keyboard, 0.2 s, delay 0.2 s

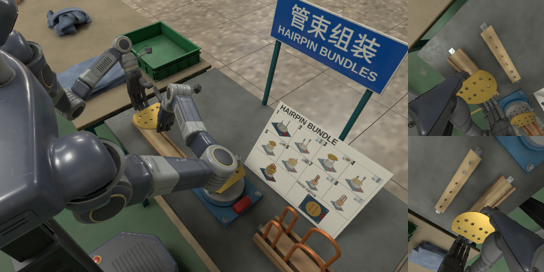R -177 751 802, -62 32 72, 16 95 -29, 96, tips 15 -36 106, 25 130 107, 4 130 108, -12 131 104, -30 124 85. L -211 750 840, 59 32 -74, 26 -95 -20, 96, tips 15 36 106, 21 -130 107, 4 -130 108, -13 -131 104, -30 -124 85. Base. Camera 942, 0 76 66, 100 -1 0

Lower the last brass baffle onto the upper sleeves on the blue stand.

R> d32 r8 s29 index -1 0 0 L> d32 r7 s29
